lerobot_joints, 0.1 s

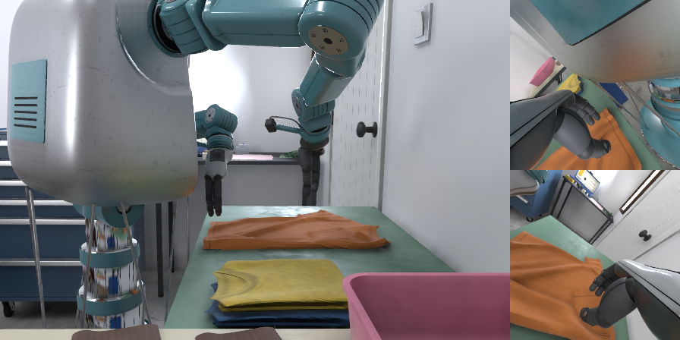R joints -46 86 18 136 43 -36 33, 332 -301 913, 0 0 -100, 87 49 0, 34, tips 15 23 124, 21 71 125, 4 73 125. L joints 50 1 -84 99 68 -73 -43, 204 -120 860, 3 3 -100, 68 73 4, 40, tips 15 -20 124, 21 -74 126, 4 -75 125. Torso joints 348. Base. Camera -451 -872 1097, 72 68 -15, 69 -73 1
{"right_j1.pos": -46.5, "right_j2.pos": 86.2, "right_j3.pos": 18.4, "right_j4.pos": 136.4, "right_j5.pos": 42.8, "right_j6.pos": -35.9, "right_j7.pos": 32.5, "right_grip.pos": 36, "right_thumb_x.pos": 15.3, "right_thumb_y.pos": 22.8, "right_thumb_z.pos": 124.2, "right_index_x.pos": 21.2, "right_index_y.pos": 71.5, "right_index_z.pos": 125.2, "right_middle_x.pos": 4.0, "right_middle_y.pos": 72.6, "right_middle_z.pos": 125.0, "left_j1.pos": 49.8, "left_j2.pos": 1.3, "left_j3.pos": -84.4, "left_j4.pos": 99.5, "left_j5.pos": 67.6, "left_j6.pos": -73.4, "left_j7.pos": -42.5, "left_grip.pos": 42, "left_thumb_x.pos": 14.7, "left_thumb_y.pos": -19.6, "left_thumb_z.pos": 124.2, "left_index_x.pos": 21.3, "left_index_y.pos": -74.5, "left_index_z.pos": 125.8, "left_middle_x.pos": 4.2, "left_middle_y.pos": -74.8, "left_middle_z.pos": 125.3, "t1.pos": 347.6, "forward.pos": 0.0, "left.pos": 0.0, "turn_left.pos": 0.0}

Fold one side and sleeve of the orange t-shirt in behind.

{"right_j1.pos": -46.4, "right_j2.pos": 88.8, "right_j3.pos": 12.9, "right_j4.pos": 137.9, "right_j5.pos": 31.8, "right_j6.pos": -34.7, "right_j7.pos": 43.6, "right_grip.pos": 34, "right_thumb_x.pos": 15.2, "right_thumb_y.pos": 22.9, "right_thumb_z.pos": 124.1, "right_index_x.pos": 21.2, "right_index_y.pos": 70.4, "right_index_z.pos": 125.1, "right_middle_x.pos": 4.0, "right_middle_y.pos": 72.4, "right_middle_z.pos": 125.0, "left_j1.pos": 51.0, "left_j2.pos": 5.9, "left_j3.pos": -81.9, "left_j4.pos": 99.7, "left_j5.pos": 72.1, "left_j6.pos": -73.9, "left_j7.pos": -47.7, "left_grip.pos": 44, "left_thumb_x.pos": 14.7, "left_thumb_y.pos": -18.7, "left_thumb_z.pos": 124.2, "left_index_x.pos": 21.3, "left_index_y.pos": -74.6, "left_index_z.pos": 125.8, "left_middle_x.pos": 4.3, "left_middle_y.pos": -74.8, "left_middle_z.pos": 125.3, "t1.pos": 347.6, "forward.pos": 0.0, "left.pos": 0.0, "turn_left.pos": 0.0}
